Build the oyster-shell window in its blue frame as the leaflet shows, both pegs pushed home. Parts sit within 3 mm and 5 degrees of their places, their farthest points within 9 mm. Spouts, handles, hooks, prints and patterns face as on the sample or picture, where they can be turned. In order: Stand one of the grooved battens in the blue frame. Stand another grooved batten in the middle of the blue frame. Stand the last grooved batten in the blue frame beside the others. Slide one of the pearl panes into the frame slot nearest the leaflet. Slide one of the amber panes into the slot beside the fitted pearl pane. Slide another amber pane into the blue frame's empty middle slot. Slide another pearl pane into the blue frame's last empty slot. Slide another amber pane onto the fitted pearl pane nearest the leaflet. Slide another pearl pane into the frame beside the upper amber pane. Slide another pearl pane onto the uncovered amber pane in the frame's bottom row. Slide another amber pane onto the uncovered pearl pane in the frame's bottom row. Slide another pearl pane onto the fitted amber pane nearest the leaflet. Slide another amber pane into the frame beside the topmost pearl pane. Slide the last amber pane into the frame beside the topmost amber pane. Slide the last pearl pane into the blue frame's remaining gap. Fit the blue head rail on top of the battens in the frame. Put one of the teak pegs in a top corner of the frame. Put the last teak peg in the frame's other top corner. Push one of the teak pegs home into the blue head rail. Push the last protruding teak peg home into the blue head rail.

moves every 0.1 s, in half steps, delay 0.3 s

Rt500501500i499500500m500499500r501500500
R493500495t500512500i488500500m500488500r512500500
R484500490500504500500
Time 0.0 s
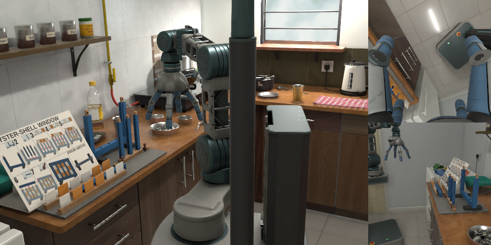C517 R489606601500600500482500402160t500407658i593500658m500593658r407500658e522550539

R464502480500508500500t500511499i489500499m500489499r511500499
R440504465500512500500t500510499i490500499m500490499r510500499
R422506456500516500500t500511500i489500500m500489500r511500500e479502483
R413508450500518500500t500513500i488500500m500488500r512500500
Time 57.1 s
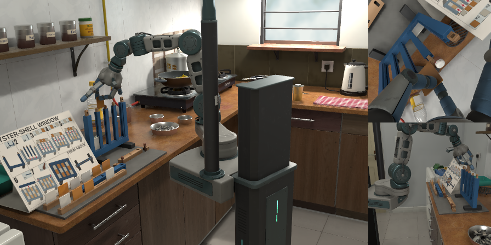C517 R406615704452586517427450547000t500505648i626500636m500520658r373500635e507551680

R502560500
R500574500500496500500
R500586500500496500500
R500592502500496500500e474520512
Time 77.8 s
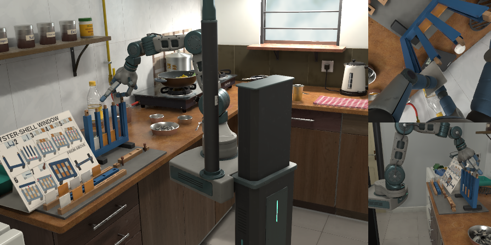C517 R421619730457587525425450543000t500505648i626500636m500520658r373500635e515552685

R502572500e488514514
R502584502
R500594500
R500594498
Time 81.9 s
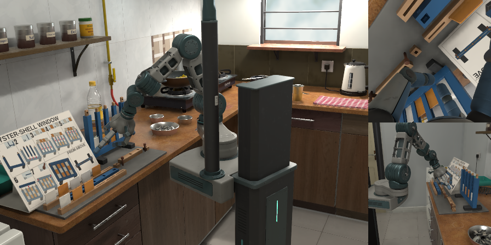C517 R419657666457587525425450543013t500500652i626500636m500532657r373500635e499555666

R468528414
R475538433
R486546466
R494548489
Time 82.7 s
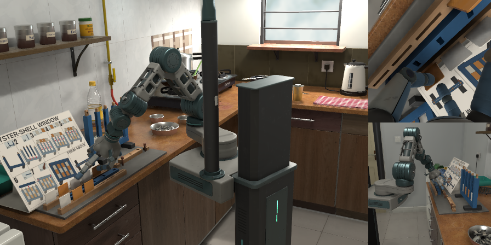C517 R409670640457587525425450543013t500500652i626500636m500532657r373500635e481564648

hold
hold
Rt500506496m500495501
hold
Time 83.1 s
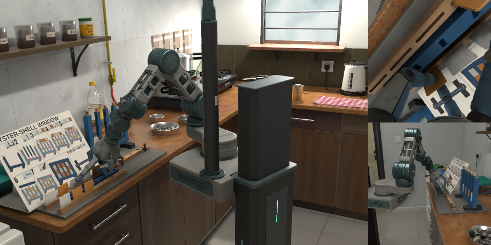C517 R409672640456587524425450543013t500500652i626500636m500532657r373500635e480565648

Rm500495501
Rm500493500
Rm500492499
hold
hold
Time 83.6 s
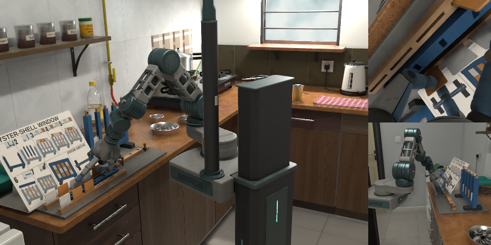C517 R409672640456587524425450543003t500506648i626500636m500528658r373500635e481565648

R500502500m500495499
Rt500501499m500493498
Rt500501498m500491498
Rm500491497
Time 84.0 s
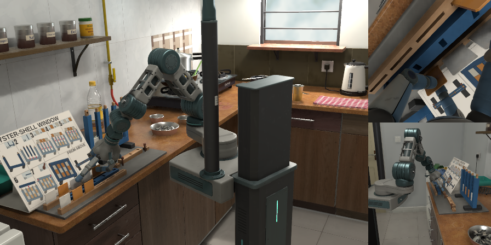C517 R409672640456587524425450543000t500506648i626500636m500522658r373500635e480565648

Rm500491496
R500498500t500502499
R500488500
R500474500
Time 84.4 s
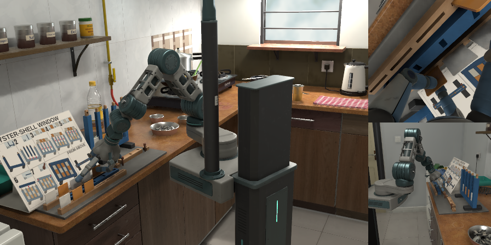C517 R409672640456587524425450543000t500505647i626500636m500520658r373500635e480565648

R500452500
R500432502
R500416514
R501406528
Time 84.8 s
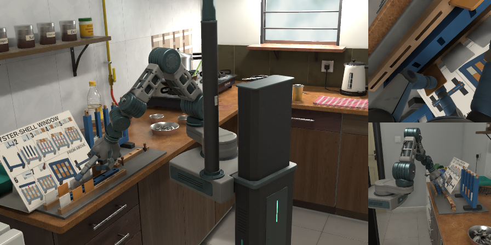C517 R409668640456587524425450543000t500505648i626500636m500519658r373500635e483562649

R502410550
R503418568
R505424578
R505426580
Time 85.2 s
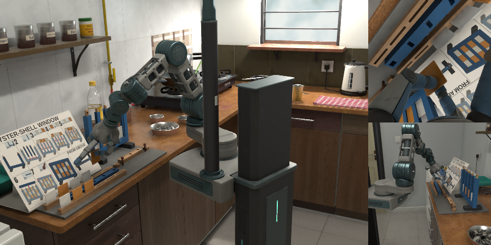C517 R409650644456587524425450543000t500505648i626500636m500519658r373500635e491556658

R505426578
R503426579
R503426577
R503426577
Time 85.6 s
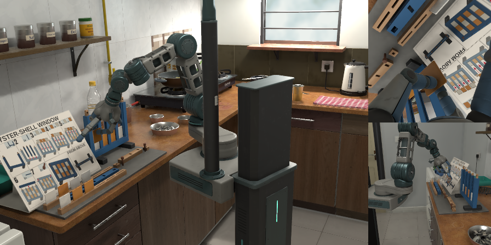C517 R410634661456587524425450543000t500505648i626500636m500519658r373500635e501552668

R495430578
R482440578
R461464569
R448488553
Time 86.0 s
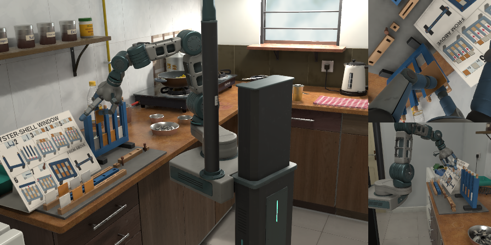C517 R411618677456587524424450543000t500505648i626500636m500519658r373500635e507551673

R453500534
R469502521
R485502509
R494502503
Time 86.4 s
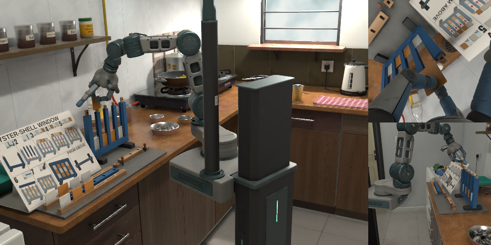C517 R402611691457587524424451543000t500505648i626500636m500519658r373500635e500552674

hold
hold
R502508500
R500518500500502500500
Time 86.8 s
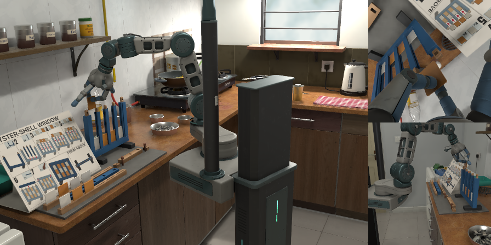C517 R399612692457587524424450543000t500505648i626500636m500519658r373500635e498552674

R500526500
R500532500
R500538500
R500542500
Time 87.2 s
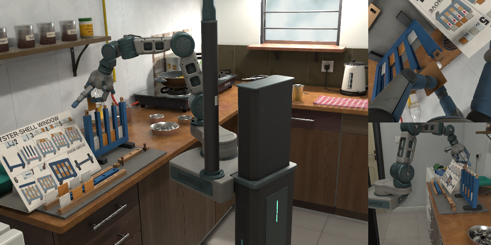C517 R399614693457587525425450543000t500505648i626500636m500519658r373500635e498553675

R502548498
R502554498
R502566500e487516504
R500574500
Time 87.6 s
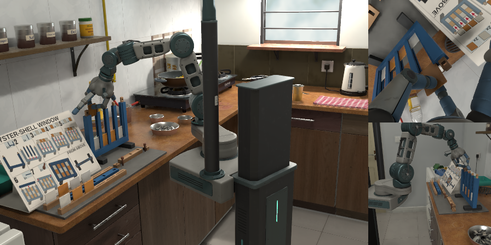C517 R399623692457587525425450543000t500505648i626500636m500519658r373500635e497553675

R502572502
R500562500500500500500
R500542498
R502524498
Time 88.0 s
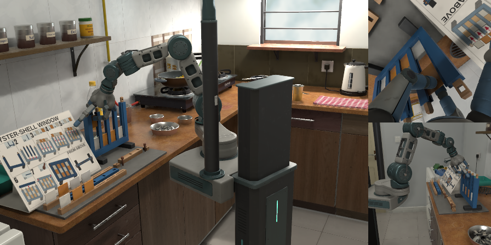C517 R399637692457587525425450543000t500505648i626500636m500519658r373500635e494556675

R502510500
R500504502
hold
R500500500
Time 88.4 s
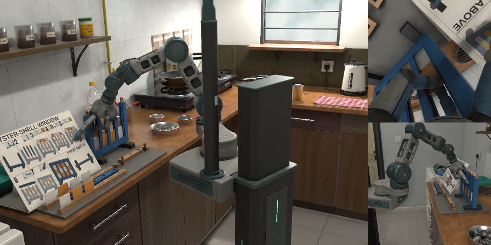C517 R399645692457587525425450544000t500505647i626500636m500520658r373500635e492558675

Rt500491506m500506499
Rt500484510
Rt500479512
Rt500493504m500506499
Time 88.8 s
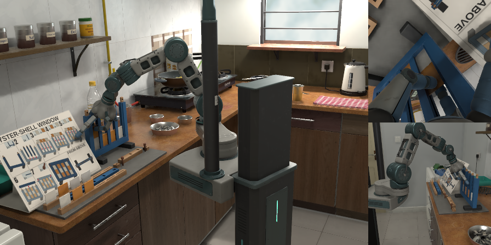C517 R399646692457587525425450544000t500505648i626500636m500520658r373500635e492558675

Rt500506497m500508500
Rt500512494m500507501
Rt500509495
hold
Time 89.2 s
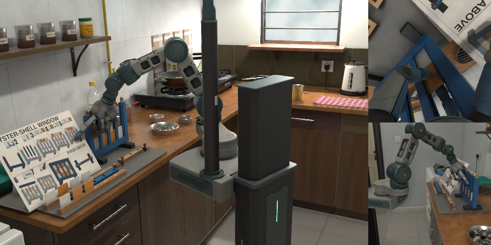C517 R399646692457587525425450544019t500488658i626500636m500527657r373500635e492558675

Rt500502499
hold
hold
R500486500
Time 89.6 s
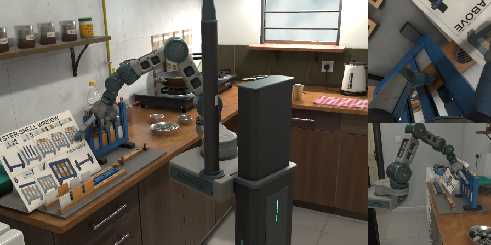C517 R399645692457587525425450544013t500500652i626500636m500532658r373500635e492558675

R504472499
R511456494
R524448486
R554462469
R577484451
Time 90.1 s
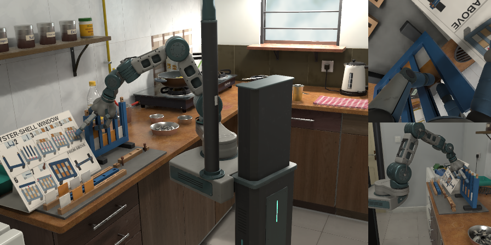C517 R400640692457587525425450544013t500500652i626500636m500532658r373500635e494556675

R567506430
R543522414
R506536404
R483544399
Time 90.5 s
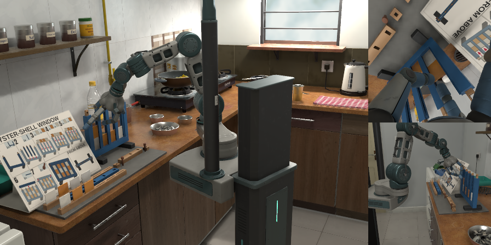C517 R413636682456586525425450543013t500500652i626500636m500532658r373500635e506552674

R471548399
R469548400500498500500
R471546401
R474546403e445532438
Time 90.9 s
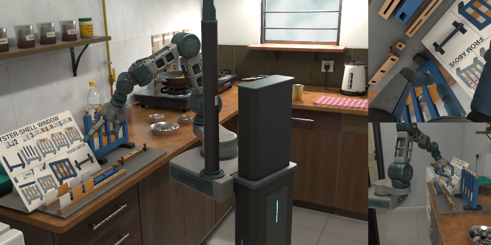C517 R412644661457587525425450544013t500500652i626500636m500532658r373500635e498554666

R472548403
R474548405
R476552419
R482556440
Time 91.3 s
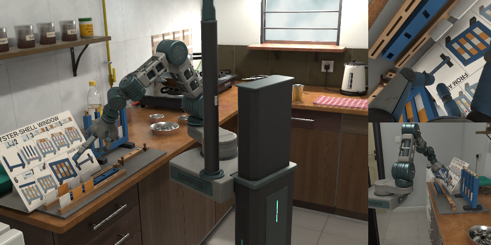C517 R406654640457587525425450543013t500500652i626500636m500532658r373500635e485560652

R490556467
R496552488
R496538501
R495524505
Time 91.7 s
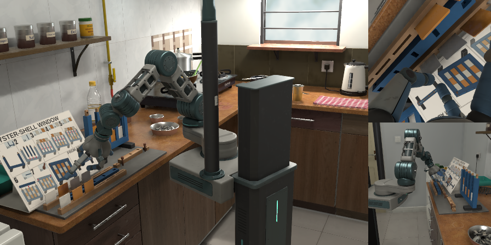C517 R402666627457587525425450543013t500500652i626500636m500532658r373500635e477567641

R497512505
hold
hold
hold
